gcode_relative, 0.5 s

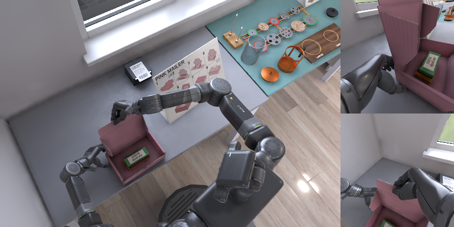R 559 108 280, 0 59 -81, 100 -1 -1, 0, tips 16 40 124, 22 52 126, 4 51 124, -12 48 122, -27 49 110. L 528 214 58, -32 -43 -84, -71 70 -8, 61, tips 15 -9 125, 21 -84 126, 4 -85 125, -13 -85 121, -27 -88 110. Base. Camera 44 331 1428, 30 -33 -89, -68 -74 5

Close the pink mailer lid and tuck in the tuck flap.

T1 G91 G1 X-20.1 Y3.4 Z-2.2 A-3.6 B-21.0 C0.6 S0.0
T1 M100 (ring) -1.1 1.1 0.2
T2 G91 G1 X0.0 Y0.0 Z0.0 A0.0 B0.0 C0.0 S60.7
